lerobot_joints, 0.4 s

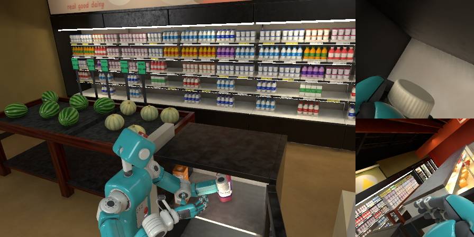R joints 71 44 -19 95 -76 52 -111, 388 -106 464, -7 99 7, 99 6 9, 63, tips 10 -8 81, 14 69 82, 3 70 83, -8 70 80, -19 69 68. L joints 35 28 12 67 -77 -89 161, 307 498 217, 27 96 1, 96 -27 -11, 5, tips 11 -20 79, 11 -40 80, 3 -29 79, -7 -36 77, -18 -47 71. Torso joints 415. Camera 685 -762 1030, -43 82 -37, 90 44 -6
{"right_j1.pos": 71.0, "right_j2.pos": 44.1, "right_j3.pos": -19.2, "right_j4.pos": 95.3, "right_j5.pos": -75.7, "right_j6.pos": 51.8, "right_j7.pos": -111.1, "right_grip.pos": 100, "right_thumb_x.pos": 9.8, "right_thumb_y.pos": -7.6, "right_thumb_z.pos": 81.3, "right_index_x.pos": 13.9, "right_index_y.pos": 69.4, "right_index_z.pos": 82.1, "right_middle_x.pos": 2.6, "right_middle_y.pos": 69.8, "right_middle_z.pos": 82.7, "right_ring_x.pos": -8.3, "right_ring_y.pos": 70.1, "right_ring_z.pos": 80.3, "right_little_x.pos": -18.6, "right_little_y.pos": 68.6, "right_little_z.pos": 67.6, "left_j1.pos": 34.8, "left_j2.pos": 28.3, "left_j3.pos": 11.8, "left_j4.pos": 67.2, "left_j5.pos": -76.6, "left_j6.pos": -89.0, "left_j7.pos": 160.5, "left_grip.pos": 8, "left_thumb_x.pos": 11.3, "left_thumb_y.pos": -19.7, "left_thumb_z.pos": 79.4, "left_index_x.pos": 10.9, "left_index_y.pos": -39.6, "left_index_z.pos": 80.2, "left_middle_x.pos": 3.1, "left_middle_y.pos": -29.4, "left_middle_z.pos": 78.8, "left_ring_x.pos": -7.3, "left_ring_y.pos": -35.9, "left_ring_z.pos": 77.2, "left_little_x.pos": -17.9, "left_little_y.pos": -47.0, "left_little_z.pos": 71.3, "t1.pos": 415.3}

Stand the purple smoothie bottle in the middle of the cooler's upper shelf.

{"right_j1.pos": 71.1, "right_j2.pos": 43.9, "right_j3.pos": -19.5, "right_j4.pos": 95.1, "right_j5.pos": -75.9, "right_j6.pos": 51.7, "right_j7.pos": -111.1, "right_grip.pos": 100, "right_thumb_x.pos": 9.8, "right_thumb_y.pos": -7.6, "right_thumb_z.pos": 81.3, "right_index_x.pos": 13.9, "right_index_y.pos": 69.4, "right_index_z.pos": 82.1, "right_middle_x.pos": 2.6, "right_middle_y.pos": 69.8, "right_middle_z.pos": 82.7, "right_ring_x.pos": -8.3, "right_ring_y.pos": 70.0, "right_ring_z.pos": 80.3, "right_little_x.pos": -18.6, "right_little_y.pos": 68.6, "right_little_z.pos": 67.6, "left_j1.pos": 35.0, "left_j2.pos": 28.2, "left_j3.pos": 11.8, "left_j4.pos": 66.6, "left_j5.pos": -76.4, "left_j6.pos": -88.9, "left_j7.pos": 160.5, "left_grip.pos": 0, "left_thumb_x.pos": 17.0, "left_thumb_y.pos": -55.1, "left_thumb_z.pos": 56.5, "left_index_x.pos": 13.5, "left_index_y.pos": -24.0, "left_index_z.pos": 74.3, "left_middle_x.pos": 3.4, "left_middle_y.pos": -23.9, "left_middle_z.pos": 75.2, "left_ring_x.pos": -7.2, "left_ring_y.pos": -31.3, "left_ring_z.pos": 74.8, "left_little_x.pos": -17.9, "left_little_y.pos": -43.1, "left_little_z.pos": 71.3, "t1.pos": 415.2}
